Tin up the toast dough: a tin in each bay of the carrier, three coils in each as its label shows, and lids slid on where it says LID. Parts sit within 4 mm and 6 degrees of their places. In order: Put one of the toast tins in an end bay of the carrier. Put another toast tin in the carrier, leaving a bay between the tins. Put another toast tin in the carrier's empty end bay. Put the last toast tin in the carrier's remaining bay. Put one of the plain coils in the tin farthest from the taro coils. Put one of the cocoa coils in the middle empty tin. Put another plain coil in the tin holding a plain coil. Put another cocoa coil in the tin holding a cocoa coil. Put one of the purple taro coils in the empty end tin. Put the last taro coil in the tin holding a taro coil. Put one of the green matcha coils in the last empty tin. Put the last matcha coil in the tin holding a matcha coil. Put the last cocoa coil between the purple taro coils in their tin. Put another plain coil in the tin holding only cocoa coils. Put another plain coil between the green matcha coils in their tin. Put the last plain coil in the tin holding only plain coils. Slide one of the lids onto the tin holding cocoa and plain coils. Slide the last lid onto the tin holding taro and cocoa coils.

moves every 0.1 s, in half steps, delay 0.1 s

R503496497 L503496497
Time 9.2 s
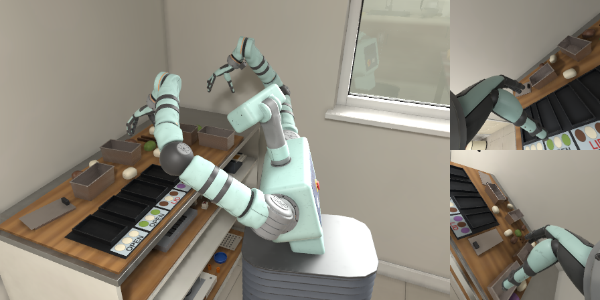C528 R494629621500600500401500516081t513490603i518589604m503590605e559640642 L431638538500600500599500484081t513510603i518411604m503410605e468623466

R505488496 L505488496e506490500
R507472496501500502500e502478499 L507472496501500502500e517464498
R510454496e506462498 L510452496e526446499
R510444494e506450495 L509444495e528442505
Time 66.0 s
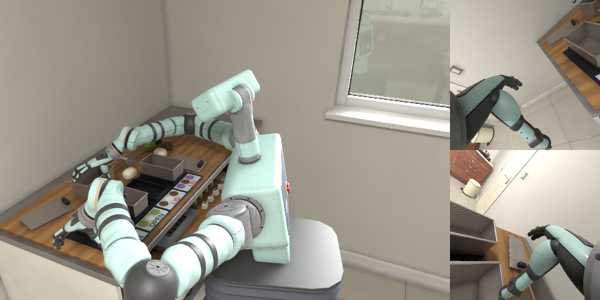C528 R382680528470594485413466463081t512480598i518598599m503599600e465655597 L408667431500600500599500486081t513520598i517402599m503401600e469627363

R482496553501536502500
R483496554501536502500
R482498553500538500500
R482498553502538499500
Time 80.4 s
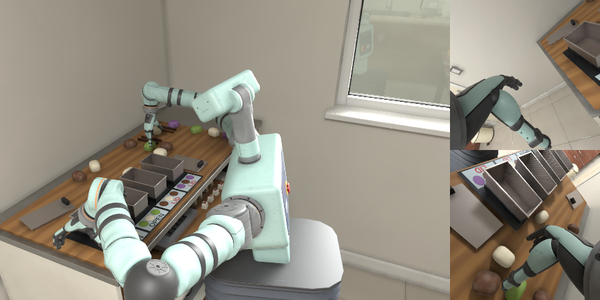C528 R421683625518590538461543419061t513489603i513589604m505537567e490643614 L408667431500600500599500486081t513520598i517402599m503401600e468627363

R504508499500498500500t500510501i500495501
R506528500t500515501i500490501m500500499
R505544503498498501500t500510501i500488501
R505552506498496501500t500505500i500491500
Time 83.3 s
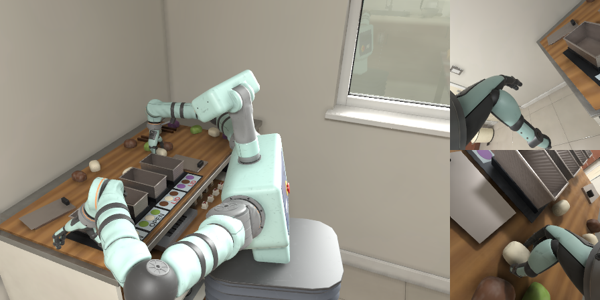C528 R423704628517591538463542417025t513513605i512563605m505537558e492652615 L408667431500600500599500486081t513520598i517402599m503401600e468627363

R502486499
R503478497t500505499i501493499m500500499
R503466497
R500450497500504500500
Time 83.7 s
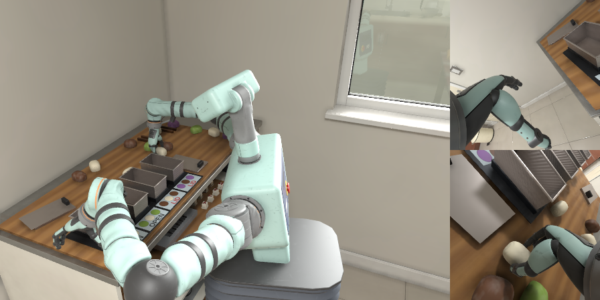C528 R423702628517591538462542417024t513513605i512563605m505537556e492651615 L408667432500600500599500486081t513520598i517402599m503401600e468627363

R500436497500508500500
R498432483500516500500
R493436456500524500500
R489446430502528499500e499470496
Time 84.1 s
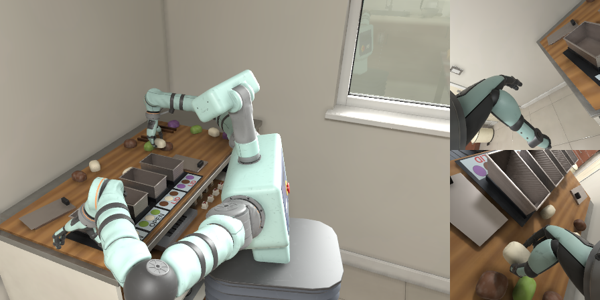C528 R423690627520591537457542420024t513513604i513562605m505537556e492646614 L408667432500600500599500486081t513520598i517402599m503401600e468627363

R485458412500532500500
R481468402500534500500
R482478397500534500500
R482482397498534501500
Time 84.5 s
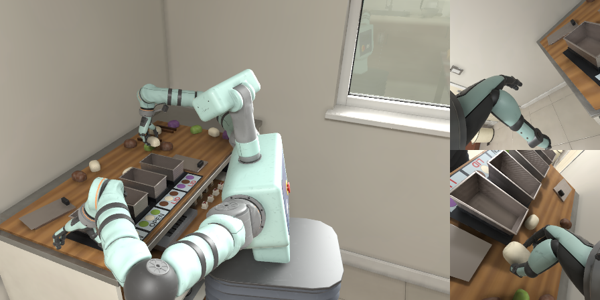C528 R419681609528590532439543433023t513513604i513562605m505537556e491641614 L408667431500600500599500486081t513520598i517402599m503401600e468627363

R482486397498534501500
R482488397498532501500
R483490398497532500500
R483492398497532500500
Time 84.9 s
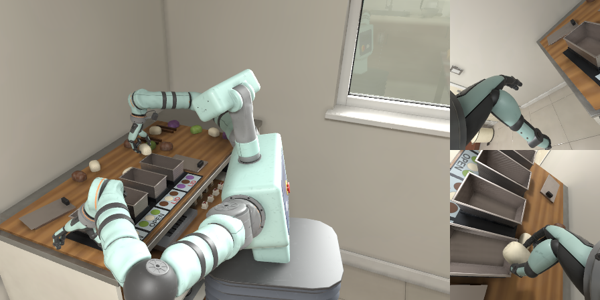C528 R415678585535591524424543450023t513513604i513561605m505537556e485639611 L408667431500600500599500486081t513520598i517402599m503401600e468627363

R482494397500532500500
R482496397500532500500
R483496398498532501500
R484496400498532501500
